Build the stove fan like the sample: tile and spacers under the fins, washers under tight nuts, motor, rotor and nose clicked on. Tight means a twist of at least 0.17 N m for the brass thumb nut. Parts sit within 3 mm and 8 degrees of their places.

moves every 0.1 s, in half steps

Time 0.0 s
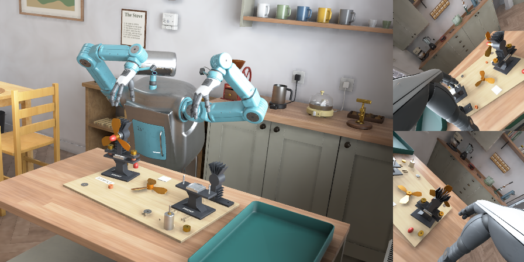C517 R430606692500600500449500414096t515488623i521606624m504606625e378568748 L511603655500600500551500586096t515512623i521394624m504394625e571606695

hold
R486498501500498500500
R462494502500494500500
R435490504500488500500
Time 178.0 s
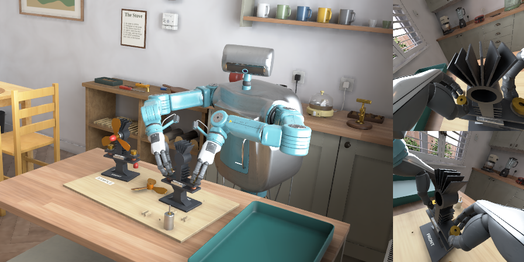C517 R485645606543590497492501400023t514528624i521566626m504566625e466610704 L508645589466594501503500600025t515473625i521433626m504433625e586599572

Rt501504500i500494500m500496500 L500500500500490500500t500495500i500506500m500505500
Rt501501500i500499500m500500499 Lt500499500i500501500m500501500
R498500501500512500500t501506499i500496499m500499499 L500502500499510498500t501493498i500503499m500501499
R499502503501540502500t501513496i500493497m500496498 L501502497500536500500t501488496i500506497m500503498
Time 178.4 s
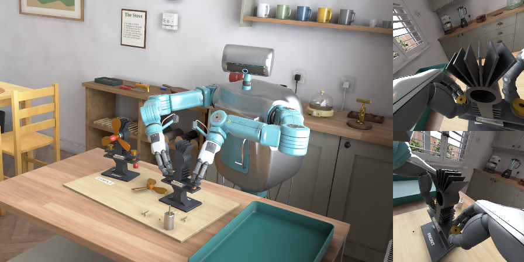C517 R485645606542590495487501401019t515530624i521564625m504564625e467610704 L508645589466594502507500600019t516470624i521437625m504436625e585599572

R500500504501564502500t501516495i499490497m500495499 L501500497500556500500t501485495i500508497m500504498
R502500506500576500500t501516495i499490497e483484528 L500498496500566500500t500484495i500509497
R502502506499582498500t501516494i499489496m500495498e497498508 L500498494500572500500t500483495i499510497m500504499
R501500504499588498500t502516495 L500498494501576502500i499511497
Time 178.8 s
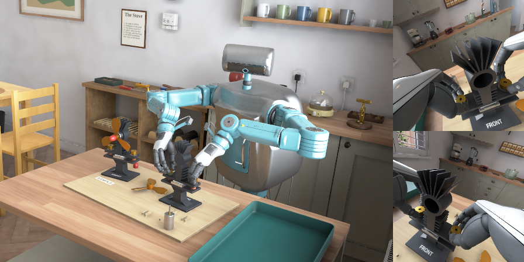C517 R485645606533591474438501422016t515532624i521563625m504564625e463607709 L508645589472594518552499585017t516468624i521437625m504437624e600600572

R503500503500592500500t502515495 L500500496502578499500t500483494m500505498
R503500503500598500500 L500500496500582500500i500512496
R503498501500594500500t501512497i499492498m501496499 L498498494501580502500t500487496i500509497m500504499
R501498502500562500500t500504499i500497499m500499500 L499498496501552504500t500496499i500503499m500501500
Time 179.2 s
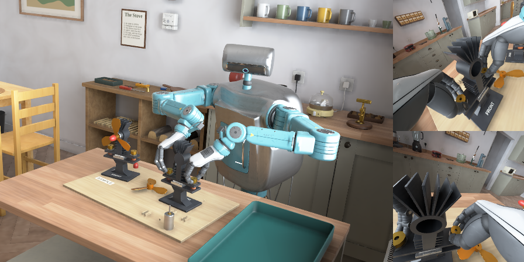C517 R486645606511591459403500476017t515531624i521563625m504564625e470606699 L508645589485594531589499546017t516468624i521437625m504436625e609601573

R498498501500518500500t500500499i500501500m500501500 L499498498501516502500t500501500i499499500m500499500
R496500501500466500500t500499500i500502500m500502500e475494529 L503500501500472500500t500501500i499499500m500499500
R494500500500426500500i500502500m500502500 L503500503500438500500t500502500i500498500m500498500
R493500498500408500500t500499500i500503500m500503500 L503500501500422500500t500502500i500498500m500498500
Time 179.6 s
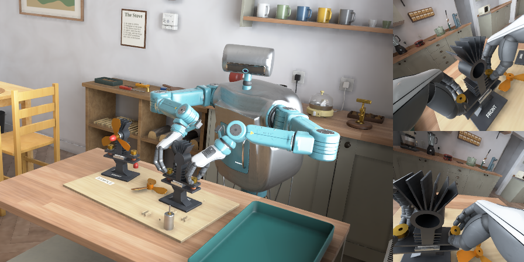C517 R485645606522591464414500449022t515528624i521565625m504566625e468606702 L508645589478594526575499566022t516470624i521433625m504434625e609601573

R495500498500408500500e467498552 L501498502500422500500t500503500i500498500m500497500
R497500497499412498500t500499499 L501498502500426500500m500499500
R496498495499416498500 L501498502500428500500t500503500m500499500
R496498495497418499500t500499500 L500500504500430500500t499503500
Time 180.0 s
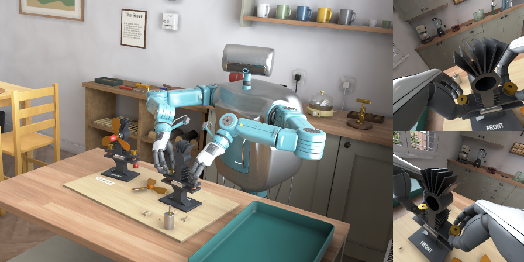C517 R485645607539591484459501409025t515527623i521567625m504567624e463607709 L508645589468594511531499595027t516473624i521432625m504432625e598601572

R497498493497420499500 L500502504500432500500e412488507
R500500496497438499500t500502501i500496500m500497501 L500500504500448500500t499496500i500505500m501504500
R503500497497468499500t500503501 L501500502500474500500t499496500
R502500499t500503500m500496500 Lt500496500i500505500m500504500
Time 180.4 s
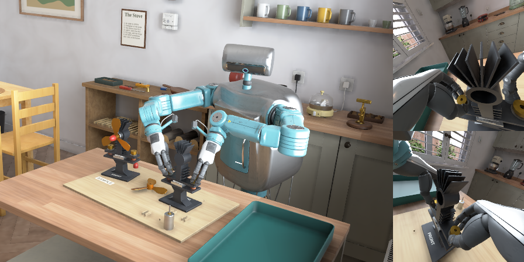C517 R485645606543590497494500400021t515529624i521565625m504565625e467611703 L508645589466594501501500600021t515471624i521435626m504435625e585600573

Rt500502500i500501500m500499500 Lt500497500i500501500m500504500
R501500502501516502500t501506498i500496499m500499499 L500500500499514498500i500503499m499500500
R500500504501546502500t501513496i499491497m500496498 L499500498499540498500t501490497i500508497m500501499
R500500506500568500500t502518494i499488496m500495498 L499500496500558500500t501488497i500510497m500502499
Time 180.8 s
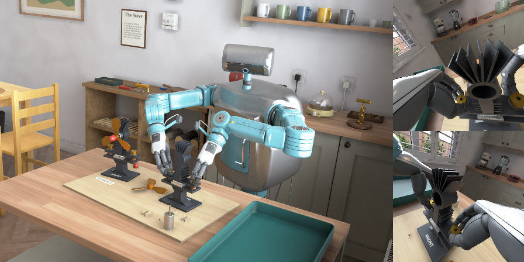C517 R485645606540591489473501404017t514531624i521564625m504563624e465609706 L508645589467594507519500598018t516469624i521437625m504437625e589600572

R502500506500576500500 L500500496501566502500t500491497i499507498
R503500503500580500500i499488497m501495499 L500500496501570502500t500490497i499508498m500503499
R503500503500584500500i499488496 L499500496500572500500t500488496i499510497
R503500503499588498500 L499500498500574500500t500486495i499511496m501504498
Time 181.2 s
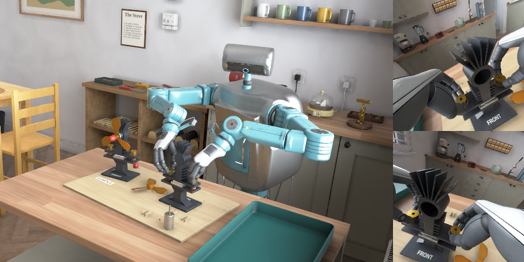C517 R485645607528591469425500434016t514532623i521564625m504563625e464604708 L508645589475594522564499577017t516469624i521437625m504437624e604601572

R503500503499594498500t504516495 L499500498502580499500t500485495i499512496m501505498e541494505
R504498500500594500500t503512496i500491497m500497498 L499500496503580501500t500489497i500509498m500504499
R502498499498562501500t501504499i500497500m500499500 L499498496501552504500t500497499i500503499m500502500
Rt500500499i500501500m500501500 Lt500501500i500499500m499500500
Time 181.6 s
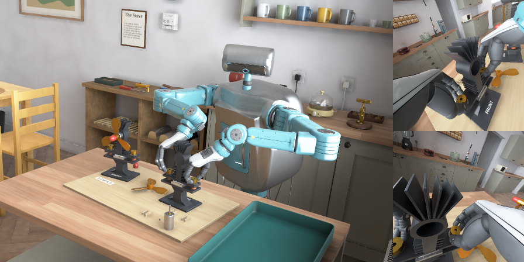C517 R485645606509590458402500480018t513530624i521564625m504563625e472603697 L508645589486594531591500542018t516469624i521436625m504437625e610601573

R498500501500504500500t501499500i499502500m500501500 L498500501500504500500t500501500m500499500
R498500501t501499500i500503500m500502500 Lt500502500i500499500m500498500
R500500500t501499500i500503500m500503500 L500500500t500502500i500498500m500497500
Rt501499500m500503500 Lt500502500i500497500m500497500
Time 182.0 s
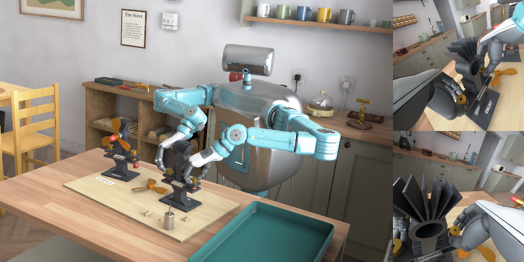C517 R485645606508591458402500480023t513528624i521567625m504565625e472603696 L508645589486594531591499542023t516472624i521434625m503434625e610601573

Rt501499500
Lt500502500m500498500
Lt499502500i500499500
R500500500500480500500 L501500502500482500500t499502501
R497502499502444499500 L503500503499448498500m501499501
